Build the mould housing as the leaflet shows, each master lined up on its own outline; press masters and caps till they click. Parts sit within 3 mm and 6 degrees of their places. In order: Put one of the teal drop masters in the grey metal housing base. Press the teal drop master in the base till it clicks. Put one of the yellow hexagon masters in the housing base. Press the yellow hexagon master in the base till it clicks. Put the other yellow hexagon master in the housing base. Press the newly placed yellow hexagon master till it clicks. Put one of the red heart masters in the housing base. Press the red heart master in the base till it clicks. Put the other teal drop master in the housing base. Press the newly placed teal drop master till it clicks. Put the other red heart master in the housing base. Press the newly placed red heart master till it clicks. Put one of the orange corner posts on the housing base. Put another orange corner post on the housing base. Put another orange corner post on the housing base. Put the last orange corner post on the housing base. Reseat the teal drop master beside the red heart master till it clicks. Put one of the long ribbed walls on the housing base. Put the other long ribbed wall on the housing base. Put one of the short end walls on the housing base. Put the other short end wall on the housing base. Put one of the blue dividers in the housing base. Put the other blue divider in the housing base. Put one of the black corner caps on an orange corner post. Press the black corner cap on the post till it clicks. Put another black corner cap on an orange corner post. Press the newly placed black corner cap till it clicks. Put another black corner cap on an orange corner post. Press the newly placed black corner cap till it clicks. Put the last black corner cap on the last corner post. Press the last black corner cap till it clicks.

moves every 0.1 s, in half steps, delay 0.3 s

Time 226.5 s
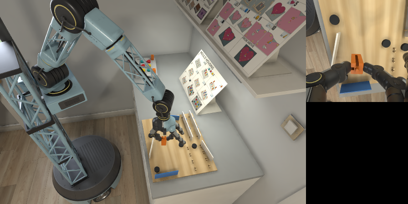C546 R519712389506600500599494509020t500477675i530602673m500520677r470602674e439559406

R472498633502448500500
R470500633500450500500i500497501
R472500633500450500500
R470498631502448500500
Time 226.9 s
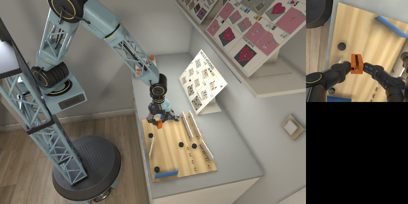C546 R514710412505600502591495540020t500477675i530599675m500520677r470602674e435553414

R470500633502448502500i500498500
R472500633502448502500
R471500635500450500500e510500537
R470500631500450500500
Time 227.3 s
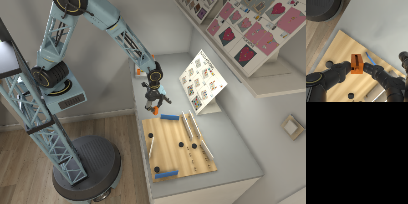C546 R507710439504600503571495570020t500477675i530596676m500520677r470602674e434550423

R470500631502450500500
R472500633502448500500
R472500633502448500500
R470500633500448500500
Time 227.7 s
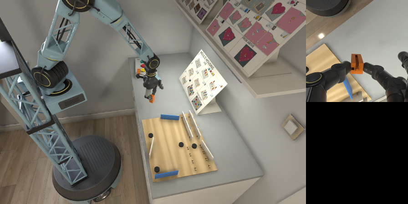C546 R500710469502600504537495593020t500477675i530594676m500520677r470602674e436549431

R472500633500450500500
R470500633502450500500
R470500633502450500500
R472500631500448500500
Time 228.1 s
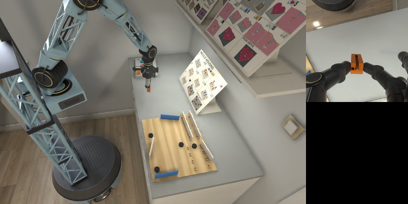C546 R494710496501600505501495600020t500477675i530594676m500520677r470602674e440551441

R471498635500448500500e534534551
R470500633502448500500e536538551
R470500631502450500500e534540557
R472500631502450500500
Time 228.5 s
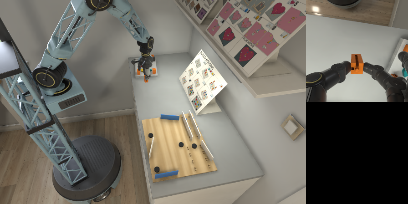C546 R489710519499600505470495595020t500477675i530594676m500520677r470602674e445555452

R471500635502450500500
R470500633502450498500
R470500633500448498500
R470502633500448498500
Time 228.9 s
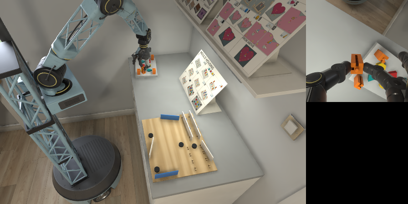C546 R483710546497600504438495579020t500477675i530594676m500520677r470602674e452563464

R470506633500448500500
R470510631502450500500e522572585
R470514633502450498500e516576590
R471522629502450498500
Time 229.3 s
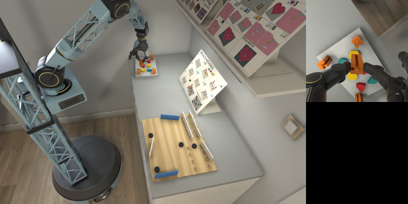C546 R476710576496600502412495547020t500477675i530594676m500520677r470602674e457574479

R471530627502452498500
R475536611502458498500
R480540590500466498500
R487540557500476498500
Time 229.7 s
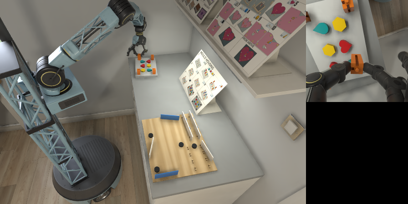C546 R470714602495600501401494513020t500477675i530594676m500520677r470602674e460589498

R493538529502488498500
R498528508
R500512500
hold
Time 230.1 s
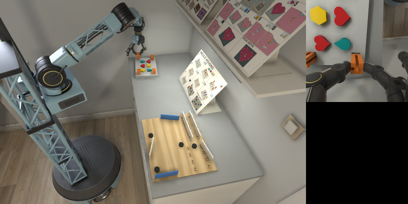C546 R466721618495600499400495492020t500477675i530594676m500520677r470602674e459604514

hold
hold
hold
hold
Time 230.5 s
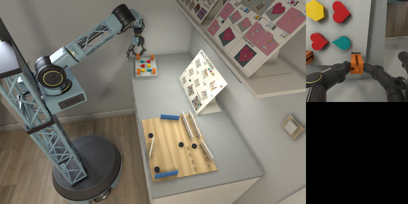C546 R465725619495600500401495491020t500477675i530594676m500520677r470602674e459606515

R500500498
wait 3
R502504498500498502500
R502508498499496504500
R502510498
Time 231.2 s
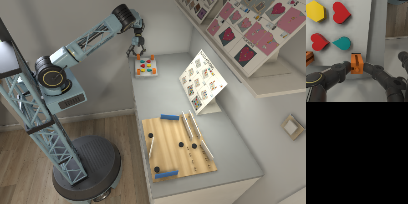C546 R466725619495600500401495491020t500477675i530594676m500520677r470602674e459606515

R500506500
R500504500
R500506500
R500508500
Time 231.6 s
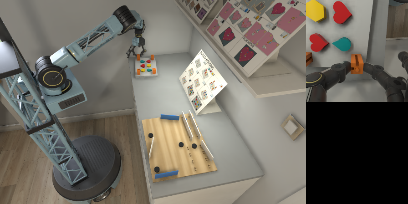C546 R466726619493600500401493489020t500477675i530594676m500520677r470602674e460607515

R500510498
R500512498
R500514498
hold
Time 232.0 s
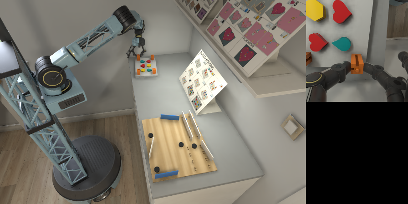C546 R466727619493600500401493489019t500477675i530594676m500520677r470602674e460608515

hold
hold
hold
R501502496
R501492496e506500491
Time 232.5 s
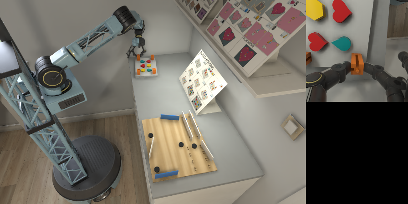C546 R466727619493600500401494489019t500478674i530594676m500521677r470602674e460608515

R500494498504500501500e509498486
R500498502508502500500t500511497m500480493
R500502500
R500504500504500501500
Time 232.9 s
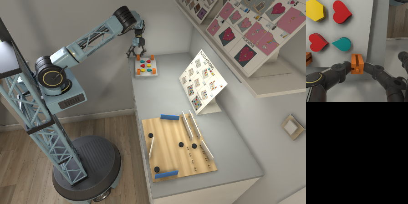C546 R466726619493600500401493489020t500478675i530594676m500521677r470602674e460608515

R500506500
R500506500
R500506500
R500508500
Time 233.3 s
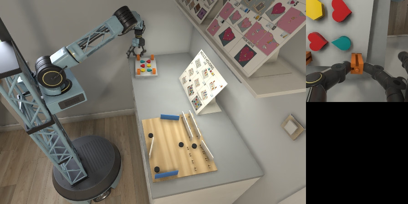C546 R466727619493600504401494490020t500477675i530594676m500520678r470602674e461607513

R500508500
R500506500
hold
hold
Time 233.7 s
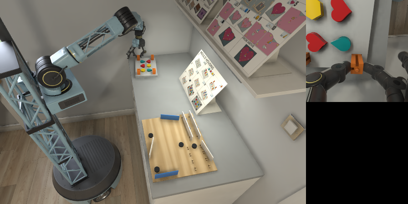C546 R466729619493600504401493490020t500477675i530594676m500520678r470602674e462608513

Rt500509497m500486495r500505497
Rt500503499m500495498r500502499
Rt500499500m500500501r500501500
Rm500500499r500499500
Rt500499500m500500499
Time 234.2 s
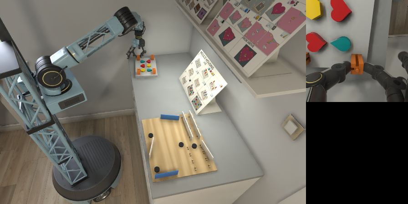C546 R466729619493600504401494490020t500477675i530594676m500521678r470602674e462608513

Rt500499500m500500499r500497502
Rt500496500i500506498m500503500r500501500
Rt500493500i500513494m500506500r500510494
Ri500520489r500511493
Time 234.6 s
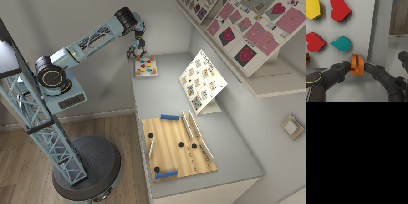C546 R466729619493600504401493490024t500476675i530594676m500523677r470601674e462609513

Rt500497500i500519488r500515489
Ri500515489r500509493
Ri500510492r500507494
Ri500506495r500509493
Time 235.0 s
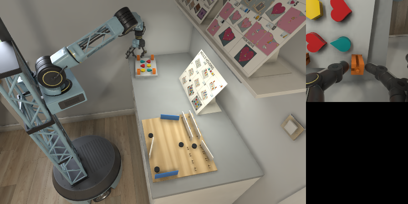C546 R466729619493600504401493490035t500470675i530610668m500528677r470610669e462609513

Ri500504497
hold
Rr500502498
R500492500
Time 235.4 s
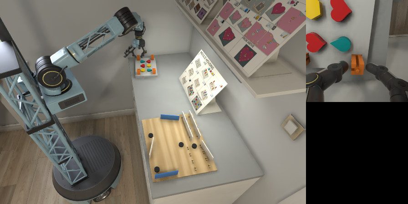C546 R466729619493600504401493489036t500470676i530623658m500529677r470621660e462609513

R500480500
R500458500498500498500
R498438500497500495500
R498436500495500493500
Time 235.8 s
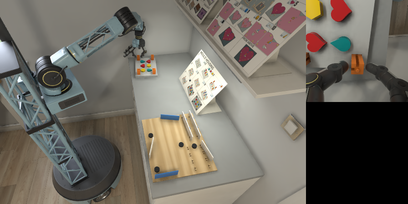C546 R466729619493600504401493489036t500470676i530625657m500529677r470624657e462609513

R498452500494500490500
R500474500494502490500
R500488502
hold
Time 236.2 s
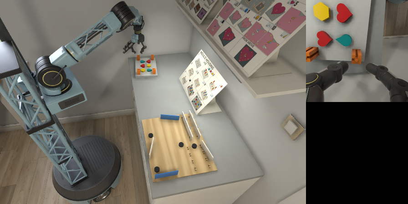C546 R466717619497600502401497490036t500470676i530625657m500529677r470624657e459601512

hold
hold
hold
hold
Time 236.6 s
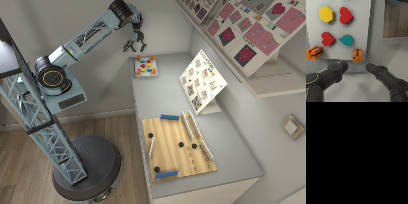C546 R466715619500600500400500490036t500470676i530625657m500529677r470624657e456598514

Rt500497502m500503502
Rt500483505m500517505
Rt500460506m500539505
Rt500445500m500550500
Rt500452495m500543495
Rt500472493
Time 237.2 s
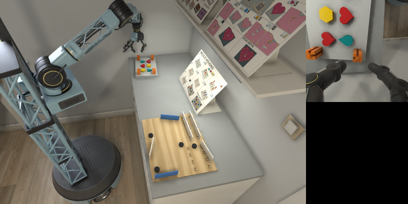C546 R466715619500600500400500490046t500465678i530625657m500534680r470624657e456598514

hold
hold
hold
R495496495500504500500t500502500m500497500
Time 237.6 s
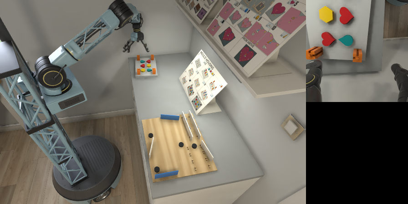C546 R466715619500600500400500490152t500411678i530625657m500587679r470624657e456598514

R491492488500508500500t500506500m500493500
R483492478500516500500t500509500m500490500
R478496470500524500500t500510499m500490499
R476500470500528500500t500509499m500490499e496474483
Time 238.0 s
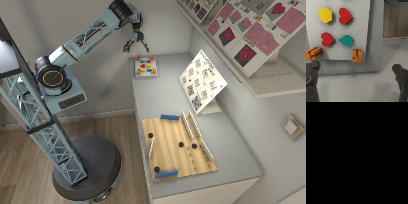C546 R465715619500600500400500492152t500410676i530625657m500588678r470624657e456598513

R478500470500528500500t500508500m500490500
R480500473500528502500t500507500m500490500
R481498473500528502500t500507500m500489501
R481498475500528502500t500507499m500489500
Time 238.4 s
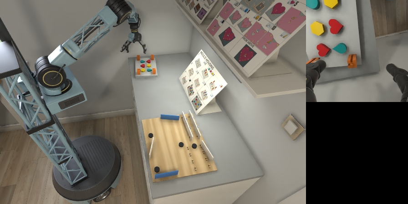C546 R461714613501600501400501509129t500422676i530625657m500574678r470624657e454592510

R483500474500528500500t500507499m500489500
R486500478500528500500t500508500m500489500
R486500478500528500500t500508500m500489500
R490500481500528502500t500509500m500489497
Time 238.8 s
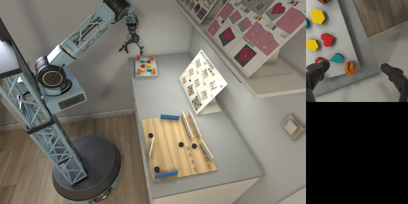C546 R457714608500600500404500529107t500430676i530625657m500561678r470624657e453587508

R492498482500528500500t500509500m500489492
R491498484500528500500t500510500m500489487
R491498486500528500500t500509500m500490486
R495500487500528502500t500509499m500490490
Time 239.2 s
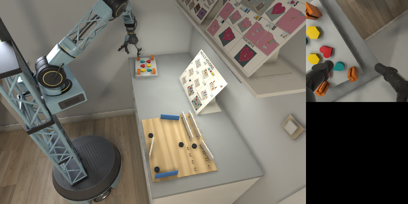C546 R455714604500600500412500547084t500439676i530625657m500546676r470624657e450582506

R496500489500528502500t500510494m500496495
R500500490500528500500t500511489m500497498
R500498492498528500500t500511485
R502500492498528500500t500510487
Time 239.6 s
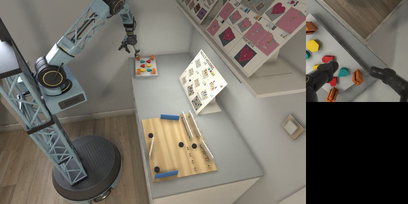C546 R454714601500600500423499564060t500449675i530625657m500532661r470624657e447578506

R505500495500528500500t500507494e496496499
R505500497500528500500t500498505i500499501m500495499r500498502
R507498497500528500500t500495505i500500499m500499500r500501500
R508500500500528500500t500499498
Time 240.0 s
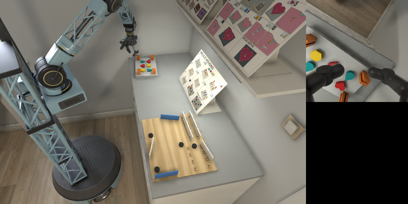C546 R454714599500600500438500578043t500464659i530625657m500531660r470624657e445576506

R510500500500528500500t500504495i500501499
R512500501500528500500t500505496
R514500503500528500500t500502499i500503497m500496499r500499501
R515502505500528500500t500499499i500503497m500501500r500501499
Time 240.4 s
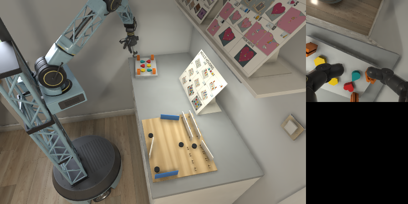C546 R455714599500600500455500589043t500463661i530621660m500529660r470625657e443575507

R517504506500528500500t500502499i500503497
R519506508500528500500i500505496m500502501
R520506511502528498500t500502500
R522510511500528500500r500502498
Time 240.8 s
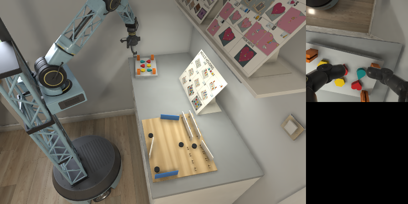C546 R458714600500600500473500596040t500465658i530621661m500529659r470624658e442575508

R524512512500528500500i500501499
R526516514500528500500
R526518514500528498500
R529520517500526498500
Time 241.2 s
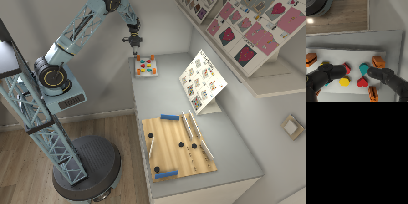C546 R462716602500600500493500600039t500467658i530625657m500530660r470623658e442577511

R530526519502526500500
R529532519502526500500
R529534517500524498500
R523538516500520498500
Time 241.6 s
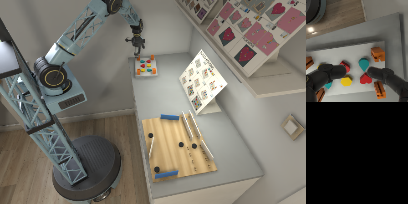C546 R468720605500600500513500599039t500468658i530625657m500530660r470623659e442581515

R519540515500516500500
R514540509500510500500
R507534506502506498500e510524509
R502520500
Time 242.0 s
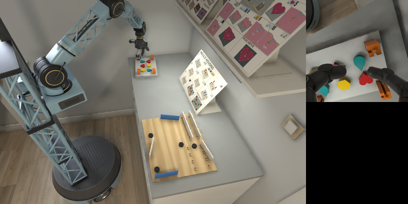C546 R473727609500600500529500596039t500468658i530625657m500530660r470623659e443588520

hold
R500498500500500500500
R498500500
hold
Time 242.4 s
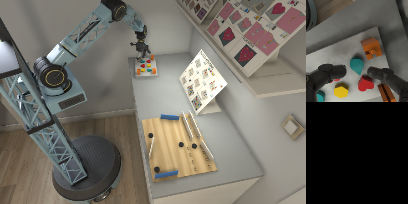C546 R475733610500600500533500594039t500468658i530625657m500530660r470623659e445594522

hold
R500516500
R500534500
R500540500
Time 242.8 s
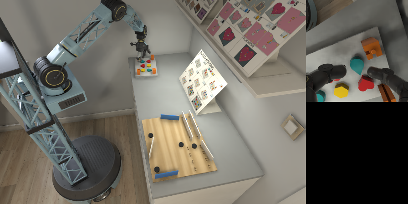C546 R475733610500600500533500594039t500468658i530625657m500530660r470623659e445594522

R500530500
R500514498
hold
hold
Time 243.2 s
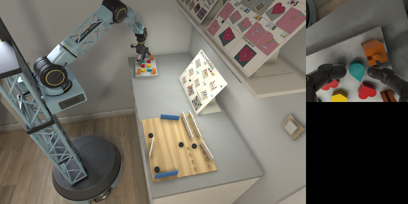C546 R475739610500600500533500594039t500468658i530625657m500530660r470623659e446597524

Rt500504500m500497500r500502498
Rt500505500m500495500
hold
Rt500504500m500496500
R500502500m500496500
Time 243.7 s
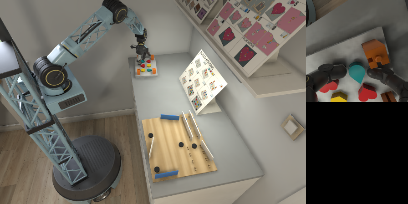C546 R475740610500600500533500594038t500468658i530625657m500529660r470623659e446598524

Rt500503500m500501500
Rt500499500m500499500
Rt500500499i500497503m500496498r500500499
Rt500502498i500493506m500493497r500496504
Rt500502499i500493506r500493506
Rt500503499i500492506m500493498r500492506
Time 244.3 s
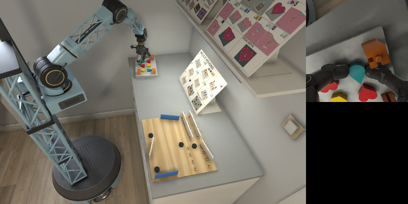C546 R475740610500600500533500594029t500473658i530625657m500525660r470622660e446598524

Ri500492506r500493505
Ri500492506r500494504
Ri500492505r500494504
Ri500492505r500494504
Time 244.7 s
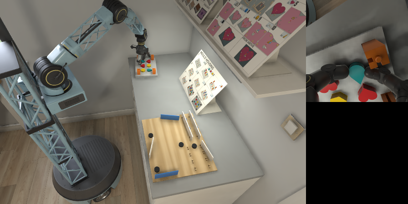C546 R475740610500600500533500594027t500473657i530616664m500524659r470613667e446598524

R498500498500498500500
R498500498500494500500i500493504r500497502
R500500498500492500500
R500500498500490500500
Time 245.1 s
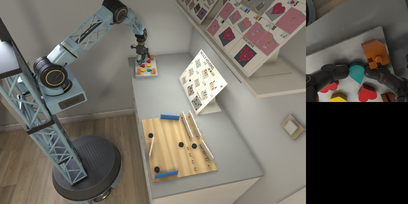C546 R475740610500600500533500594027t500473657i530606671m500523659r470606671e446598524

R498500498500488500500i500497501
R498502498500488500500i500497501r500501499
R498502498500488500500i500497501
Ri500496501r500500499
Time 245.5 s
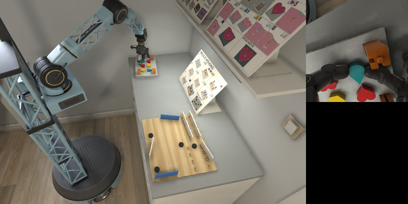C546 R475740610500600500528500596027t500473657i530601674m500524659r470604673e447598524

Ri500497501r500497501
Rr500495502
Rr500494503
Rr500494503
